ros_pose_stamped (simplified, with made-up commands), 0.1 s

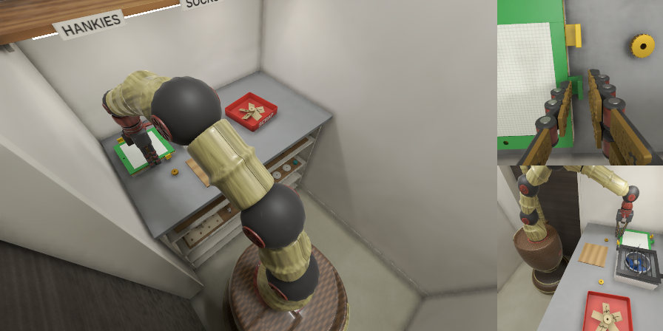R 681 104 853, 0 0 -100, -100 -1 0, 20. Base. Camera 35 145 1512, 45 -39 -80, -65 -76 0
pose: {position: {x: 0.6813, y: 0.1037, z: 0.8528}, orientation: {x: -0.710, y: 0.704, z: -0.001, w: 0.001}}
gripper: {position: 0.0200}
base: {forward: 0.0000, left: 0.0000, turn_left: 0.000}

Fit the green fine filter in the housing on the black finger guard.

pose: {position: {x: 0.6808, y: 0.1036, z: 0.8495}, orientation: {x: -0.710, y: 0.704, z: -0.001, w: 0.002}}
base: {forward: -0.0002, left: -0.0001, turn_left: 0.000}
